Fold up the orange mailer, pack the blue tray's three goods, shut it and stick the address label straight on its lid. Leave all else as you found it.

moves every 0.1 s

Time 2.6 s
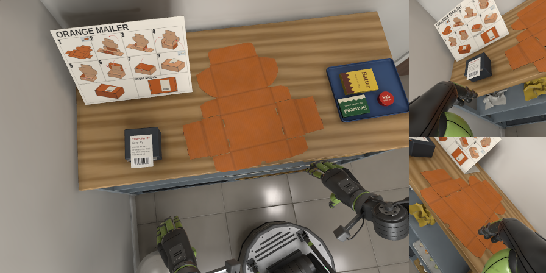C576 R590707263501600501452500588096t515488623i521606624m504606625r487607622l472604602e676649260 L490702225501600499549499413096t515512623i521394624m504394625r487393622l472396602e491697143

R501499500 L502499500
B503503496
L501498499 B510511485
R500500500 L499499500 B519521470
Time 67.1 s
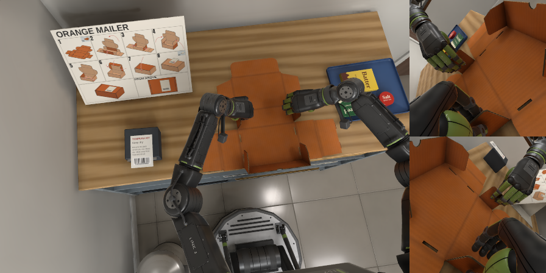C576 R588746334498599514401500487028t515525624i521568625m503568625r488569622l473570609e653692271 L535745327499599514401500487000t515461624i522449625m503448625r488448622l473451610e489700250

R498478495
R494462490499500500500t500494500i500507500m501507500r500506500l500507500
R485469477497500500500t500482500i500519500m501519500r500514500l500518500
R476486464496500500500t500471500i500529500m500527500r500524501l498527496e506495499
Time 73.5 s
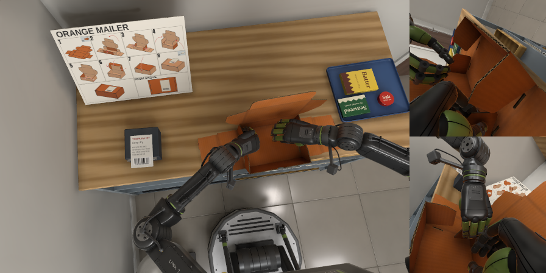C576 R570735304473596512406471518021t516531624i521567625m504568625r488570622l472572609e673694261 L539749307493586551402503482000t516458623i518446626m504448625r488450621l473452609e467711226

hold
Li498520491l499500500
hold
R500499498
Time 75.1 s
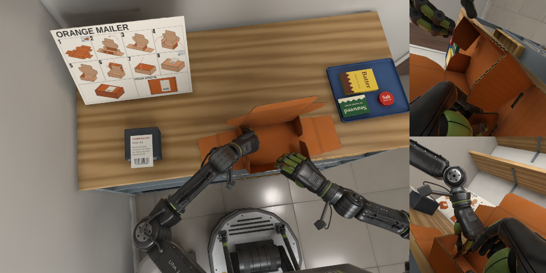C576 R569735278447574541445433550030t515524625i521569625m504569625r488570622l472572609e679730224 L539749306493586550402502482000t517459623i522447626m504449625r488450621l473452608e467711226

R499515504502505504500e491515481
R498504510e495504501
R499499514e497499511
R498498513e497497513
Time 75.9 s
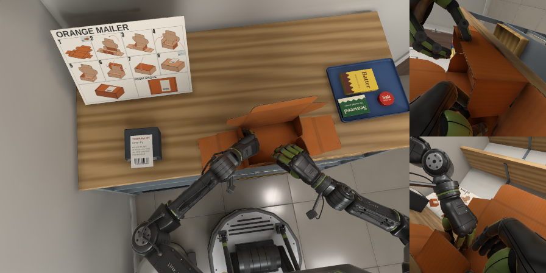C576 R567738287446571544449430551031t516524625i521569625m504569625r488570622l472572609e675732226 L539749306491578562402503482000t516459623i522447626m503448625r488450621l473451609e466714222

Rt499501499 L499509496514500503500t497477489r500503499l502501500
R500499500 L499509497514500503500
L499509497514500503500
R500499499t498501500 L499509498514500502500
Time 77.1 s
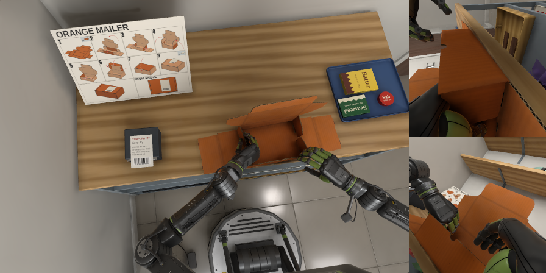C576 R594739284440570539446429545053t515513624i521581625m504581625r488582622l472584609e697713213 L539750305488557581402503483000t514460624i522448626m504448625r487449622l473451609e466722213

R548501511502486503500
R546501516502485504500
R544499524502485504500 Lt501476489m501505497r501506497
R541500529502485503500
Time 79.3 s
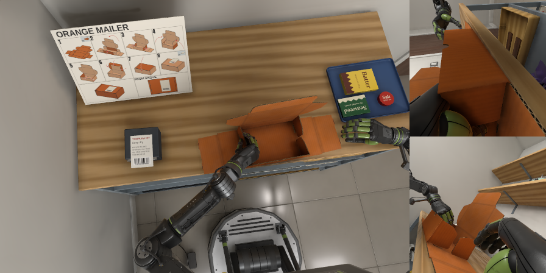C576 R633745309421560507440420510054t515513624i521581625m504581625r488582622l473584609e687711238 L539750306491557582402508483000t515460623i521448626m504448625r488449622l473451609e466723211

R498499507 L494507498503500492500
R498499504500499500500 L494507499504500492500
L494507499503499493500
L495507499503499496500
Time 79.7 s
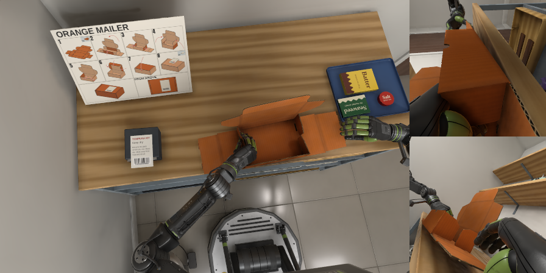C576 R633745311420560505440420509054t515513624i521581625m504581625r488582622l473584609e684712241 L538750305497556583404520483000t514460623i521448626m504448625r488449622l472451609e464723208

R498499499
R492500498 L497507499502500500500
R486501497
R483501496
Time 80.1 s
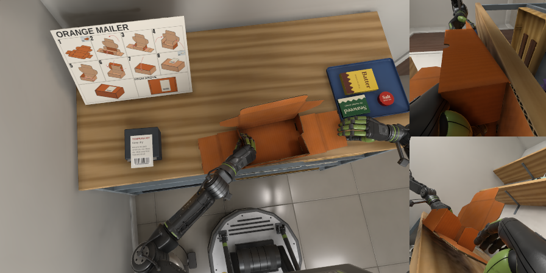C576 R630745311420560505440420509054t515513624i521581625m504581625r488582622l473584609e684712240 L538750305498556583404522483000t514460623i521448626m504448625r488449622l472451609e464723208

R482501496
R482500496
R483500496 L498508499502500501500
R490500498 L499508500501500506500
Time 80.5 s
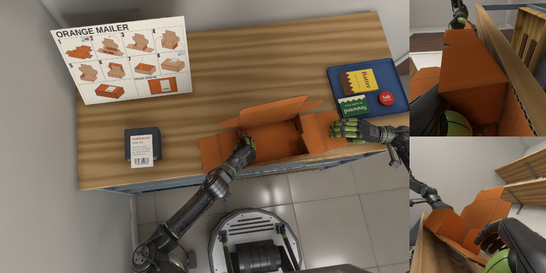C576 R622746309420560505440420509054t515513624i521581625m504581625r488582622l473584609e684713239 L538750305498556583404522483000t514460623i521448626m504448625r488449622l472451609e464723208

R496500499 L501508500500499512500
L502508500500499515500
L502508500499500515500
L502509500499500515500
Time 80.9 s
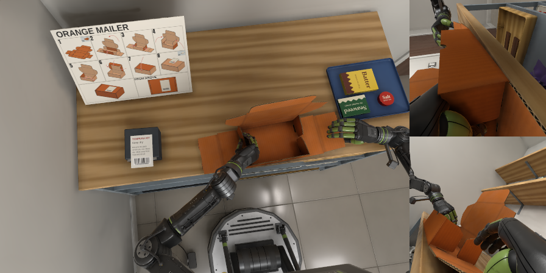C576 R622746309420560505440420509054t515512624i521581625m504581625r488582622l473584609e684714239 L539750306487557581401502483000t514460623i521448626m504448625r488450621l473452609e466722213

L501508500499500514500t506466481
L500508499500500509500
Rt500500501 L499508499500499504500t506465481i498526486r501504498l499500500
hold
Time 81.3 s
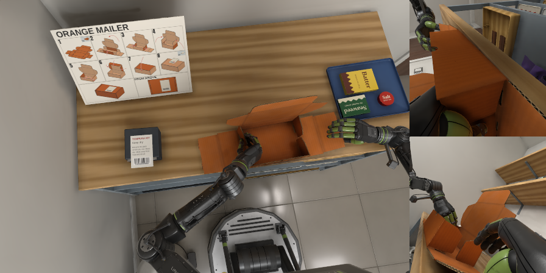C576 R622746309420560505440420509054t515512624i521581625m504581625r488582622l473584609e684714239 L540750306480556581402490483000t515460623i521447626m504450625r488452620l474452609e468722216

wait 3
R500499499
Rt501501499
hold
Rt501501499
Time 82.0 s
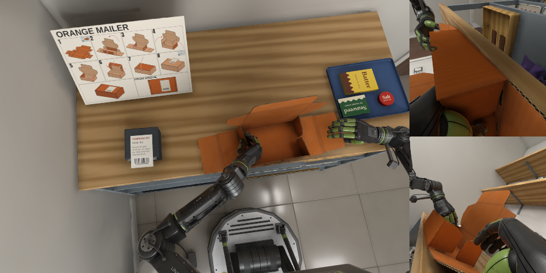C576 R622746309420560505440420509054t515512624i521581625m504581625r488582622l473584609e684714239 L540750306480556581402490483000t515460623i521447626m504450625r489452620l473452609e468722216

hold
Lr500502498
L498507500501500501500
L498506500502500502500
Rt500500501 L497505500502500502500
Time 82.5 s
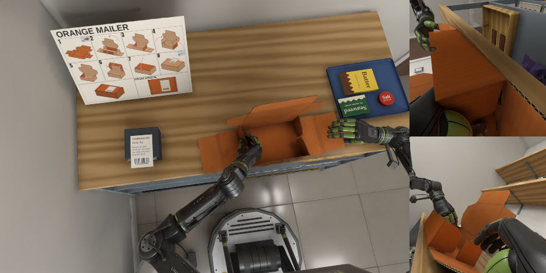C576 R622746309420560505440420509054t515513624i521581625m504581625r488582622l473584609e684714239 L540750306480554582402490482000t516460624i521447626m504450625r488452619l473452609e469723216

Lr500501500
hold
L498505501
Rt500501500
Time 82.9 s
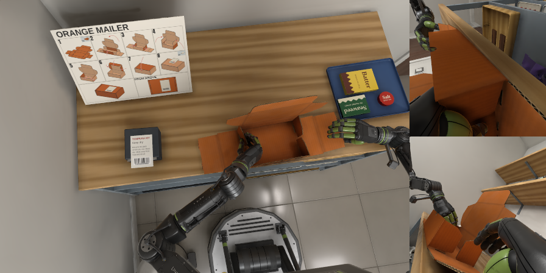C576 R622746309420560505440420509055t515512625i521581625m504581625r488582622l473584609e684714239 L540750306480554582402490483000t516460623i521447626m504450625r488452620l473452609e469723216

L497504501503500501500
L497503501504500502500
L497502502504500502500
Rt499501500
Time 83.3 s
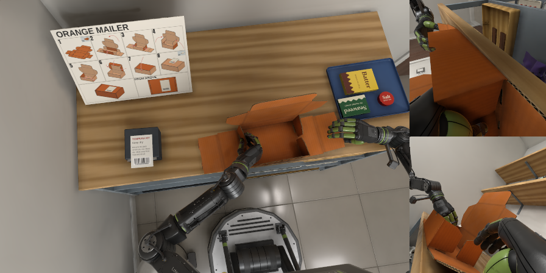C576 R622746309420560505440420509054t515512625i521581625m504581625r488582622l473584609e684714239 L540749306479551583402489482000t516460623i521447626m504449625r488452620l473452609e469723215

Lt503466481i498527485
hold
hold
Rt500501499 L497503501504500501500
L497502501
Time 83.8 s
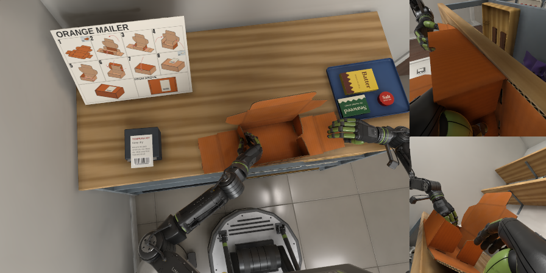C576 R622746309420560505440420509054t515513624i521581625m504581625r488582622l473584609e684714239 L540749306479550584402490482000t516459623i521447626m504449625r488451620l473452609e469724215

L497502501503500502500
hold
L498503500503500501500
hold
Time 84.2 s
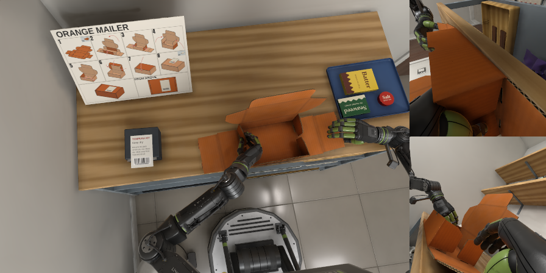C576 R622746309420560505440420509054t515513624i521581625m504581625r488582622l473584609e684714239 L540749307479549584402489482000t516459623i521447626m504449625r488451620l473452609e469724215

Rt501500501
R499496499 Lt503464479i498529484m501508495
R496483499500500502500 Lt503462478m501509495
R491469498501500504500 Lt503462477i498530483
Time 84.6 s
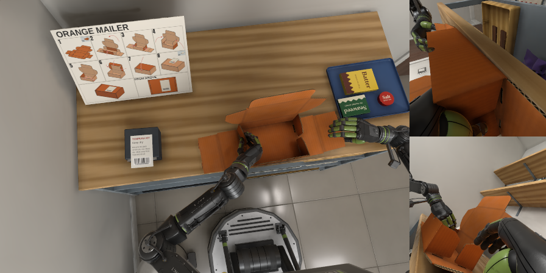C576 R621742309419559505442419509055t515512625i521581625m504581625r488582622l473584609e685713238 L540749307479549584402489482000t516459623i521447626m505449625r488451620l473452609e469724215

R484461497501500504500t500501500 Lm500508495
R477459495500500503500
R469462493500500502500
R464468492501500502500t500503500
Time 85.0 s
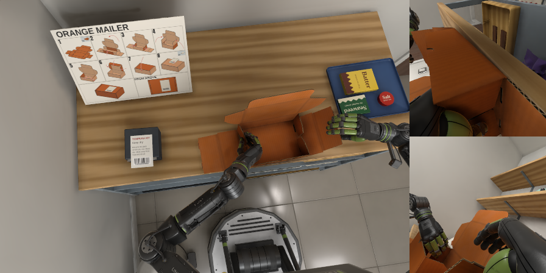C576 R610725307417555506445417509055t515511625i521581625m504581625r488582622l473584609e689709237 L540749307479549584402489482000t516459623i521447626m506449625r488452620l473452609e469724215

R463476492501500502500
R465483492500500502500
R469489493500500502500
R477495495
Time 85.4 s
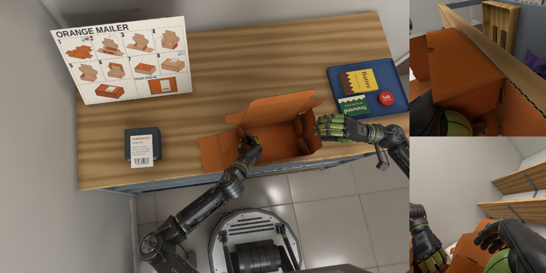C576 R595719304416553506447415508054t515512625i521581625m504581625r488582622l473584609e687710239 L540749307479549584402489482000t516459623i521447626m506449625r488451620l473452609e469724215

R500500499t500503499
R523503503500500499500
R538508507
R543512509500500498500i500496500m500496500r500496500l500496500
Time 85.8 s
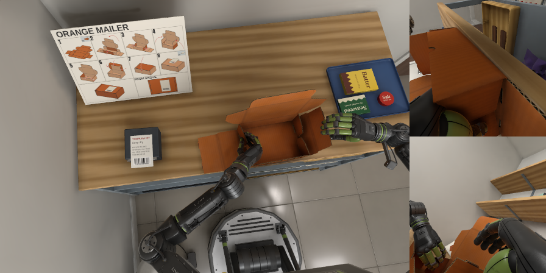C576 R607722306416554506446416508052t515514624i521581625m504581625r488582622l473584609e689709238 L540749307479549584402489482000t516459623i521447626m506449625r488451620l473452609e469724215

R544512514501502496500t501507500m500498500r500494500l500494500
R545509520503504495500t501509500i500496500m500498500r500497500l500497500
R544508523503505494500t501510499i500496499m500498499
R541510522503506494500t499497501i499500500m500499500
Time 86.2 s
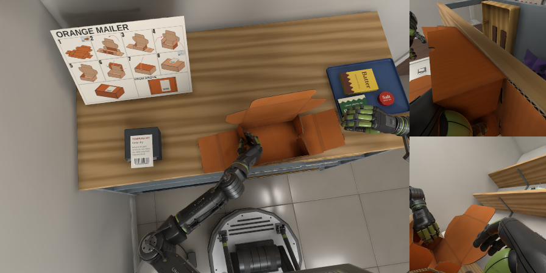C576 R627726316421560513441420509038t516523623i521575625m504578625r488578622l473580609e690706238 L540749307479549584402489482000t516459623i521447626m506449625r488451620l473452609e469724215

R529524516503506494500t499494501i500501500
R512537510503505495500
R490540508502503496500
R474532508502501497500
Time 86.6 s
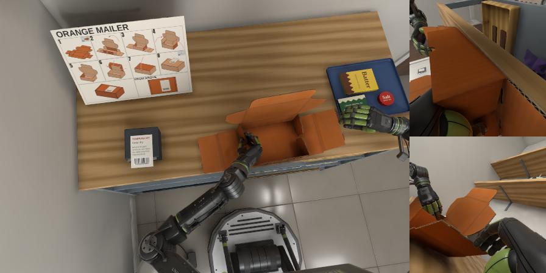C576 R630741322426564520437423510045t515517625i520576625m504578625r488578622l473580609e685710241 L539749307478549584402489481000t516459623i521447626m506450625r488452620l473452609e469724215

R476514505504499499500 Lt502462477m499509494r500501500
R481501500507495500500i501504501 Lm499507496r500502499
R482495499508493500500i502509503
R481493499508493500500t500499500i502512503l500501500
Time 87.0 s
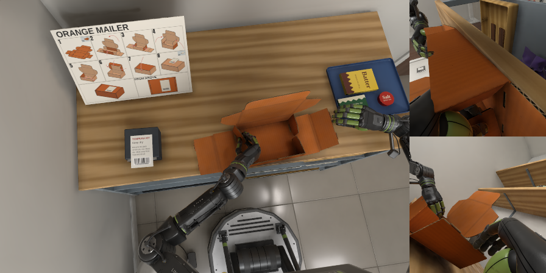C576 R623741323423560522438422498045t515517625i521576625m504578625r488578622l473580609e680712245 L538749307478549584403489481000t516460623i520447626m504450624r488453619l473452609e469724214

R478486500511492499500i502510502
R477478500514491498500t500499500i500502500m500501500r500501500 Lt502462478r501504499
R478480499513493497500i499498499
R481486498510495496500
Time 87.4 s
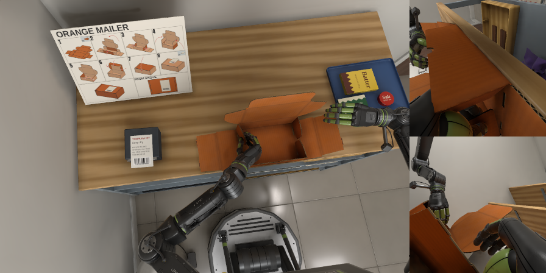C576 R614734323422558524437426476048t515516625i521579625m504579625r488578622l473580609e677711249 L539749307479549585402489482000t516460623i521447626m504450625r488452621l473452609e469724214

R484488498509496496500
R483488498509496496500t500499500m500501500r500501500l500501500 Lt501462478r501505498
R474489497510496493500i500501500
R468489496512497491500t500499500r500501500l500501500
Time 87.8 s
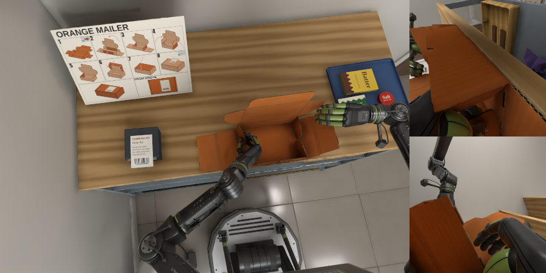C576 R604729322426561528433437462050t515515625i521579625m504579625r487579622l472581609e677709251 L539749307479549585402489482000t516460623i521447626m504450624r488453621l473452609e469724214

R478493496508499493500
hold
R500499499 Lr501506497
hold
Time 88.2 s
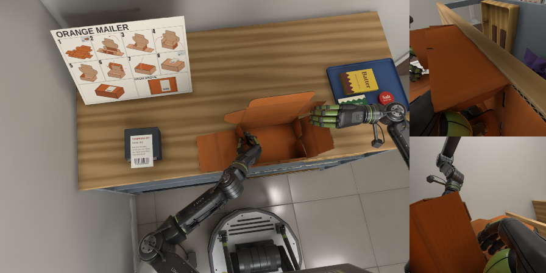C576 R601728322429563531430442459050t515514625i521579625m504580625r487580622l472581609e677708251 L539749307479549585402489482000t516460623i521447626m504450624r488453621l473452609e469724214

hold
R492500497503500497500
R484500496506501494500t501500499
R481500496507502493500
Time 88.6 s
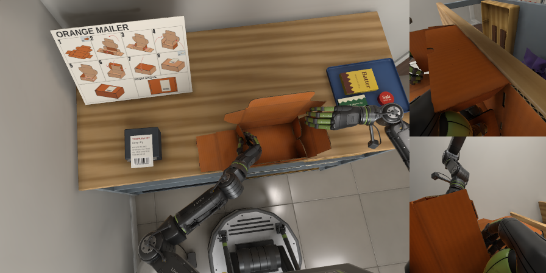C576 R596729321433565535427448456051t515514624i521579625m504580625r487580622l472581609e677707251 L539749307479549585402489482000t516460623i521447626m504450624r488453621l473452609e469724214

R482501495507502493500
R485503495506503493500
R488504496506504493500 Lt500462478i497530483m501506497r502507496
R490505496506505493500t500502501
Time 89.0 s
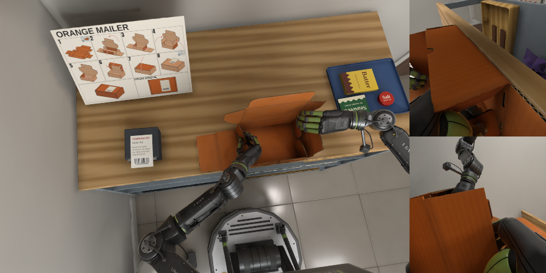C576 R591731320442568545419461456051t515513624i521579625m504580625r487580622l472581609e679706251 L539749307479549585402489482000t516460624i521447626m504450625r488453620l473452609e469724214

R490506496505505493500
R490510494505507490500
R491515493506511488500e506493498
R494518493505512487500
